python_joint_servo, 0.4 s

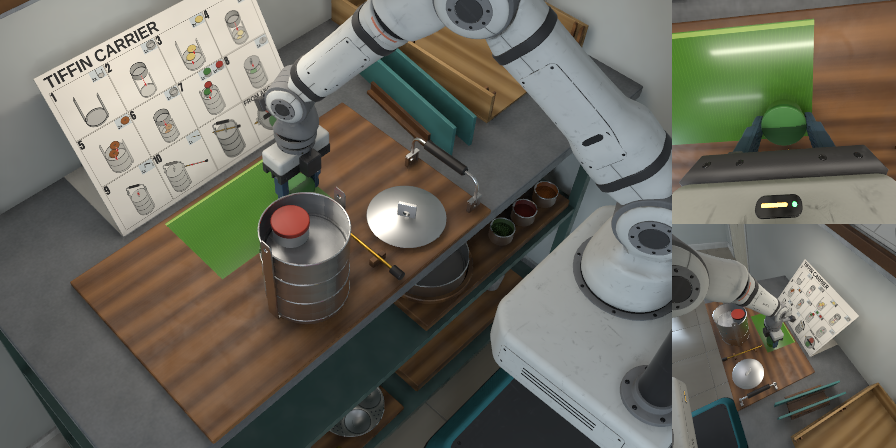R joints -22 42 99 0 39 23, 574 210 37, 0 0 -100, -1 -100 0, 58. Torso joints 504. Base. Camera -125 806 1105, 44 -43 -79, -70 -71 0
arm.servo_j([-0.386, 0.732, 1.736, 0.005, 0.675, 0.395])
arm.gripper.move(0.058)
torso.move(0.504)
base.move(0.000, 0.000, 0.000)

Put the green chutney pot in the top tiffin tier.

arm.servo_j([-0.386, 0.677, 1.734, 0.005, 0.732, 0.396])
arm.gripper.move(0.053)
